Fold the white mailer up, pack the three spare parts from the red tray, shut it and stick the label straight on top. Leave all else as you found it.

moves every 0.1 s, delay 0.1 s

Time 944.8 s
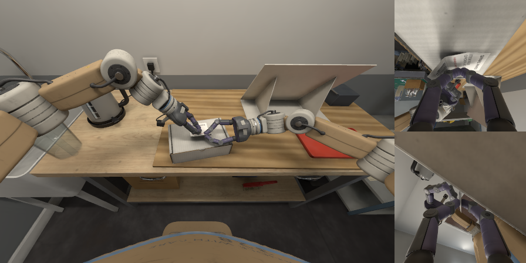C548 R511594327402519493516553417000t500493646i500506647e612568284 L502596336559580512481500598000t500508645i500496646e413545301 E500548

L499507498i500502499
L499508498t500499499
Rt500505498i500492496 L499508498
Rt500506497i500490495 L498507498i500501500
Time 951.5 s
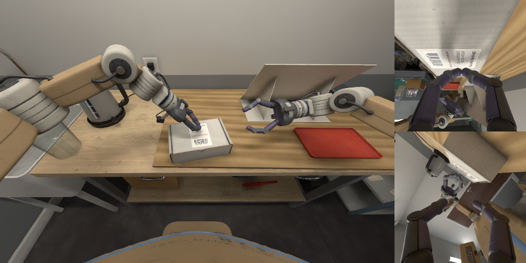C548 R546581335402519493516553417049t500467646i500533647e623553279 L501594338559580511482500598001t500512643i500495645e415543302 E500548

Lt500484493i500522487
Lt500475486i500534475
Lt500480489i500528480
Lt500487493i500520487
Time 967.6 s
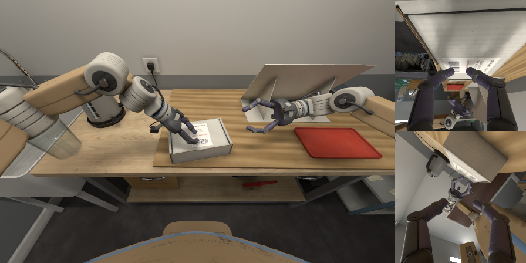C548 R546581335402519493516553417049t500467646i500533647e623553279 L498595328559580511482500598023t500520646i500480646e408545299 E500548

L481469496t500507500i500493500
L475467495e480474493
L471472494e476477490
L465480493e471482485
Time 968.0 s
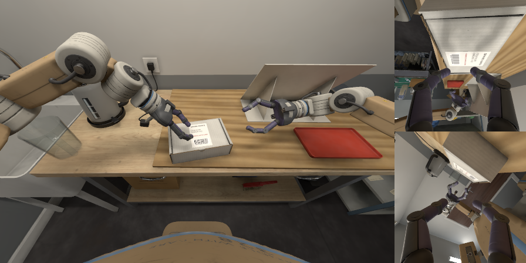C548 R546581335402519493516553417049t500467646i500533647e623553279 L490583326559580512481499598040t500529646i500472646e399536296 E500548

L460487492e467487481
L458488491e468492479
L460489491e472494479
L462490492e476497480
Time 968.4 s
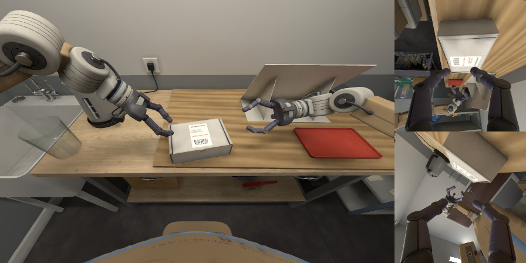C548 R546581335402519493516553417049t500467646i500533647e623553279 L475578324559580512481500598040t500529646i500472646e388533289 E500548

L468491493e481498483
L480494495
L490497497
hold
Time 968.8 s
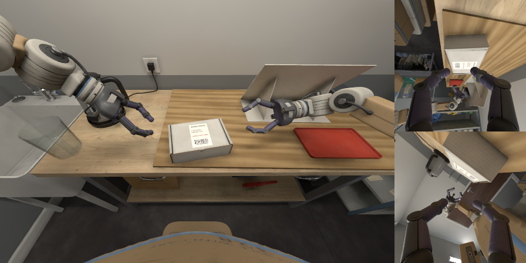C548 R546581335402519493516553417049t500467646i500533647e623553280 L462575321559580511481500598040t500529646i500472646e379532282 E500548

L499499499
hold
hold
hold
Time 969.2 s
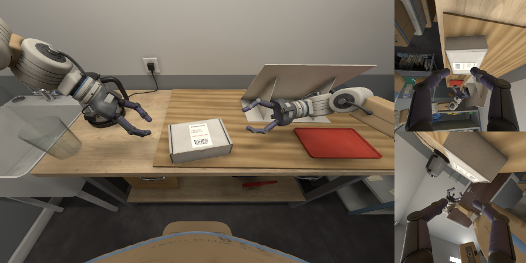C548 R546581335402519493516553417049t500467646i500533647e623553280 L461575321559580511482500598040t500529646i500472646e379532281 E500548

hold
hold
hold
hold
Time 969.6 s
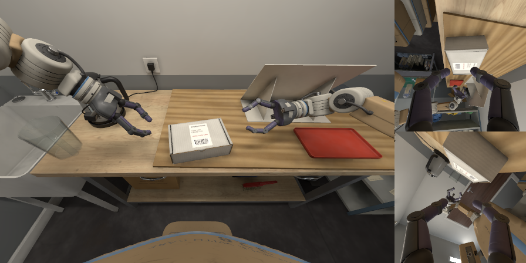C548 R546581335402519493516553417049t500467646i500533647e623553280 L461575321559580511482500598040t500529646i500472647e379532281 E500548

done
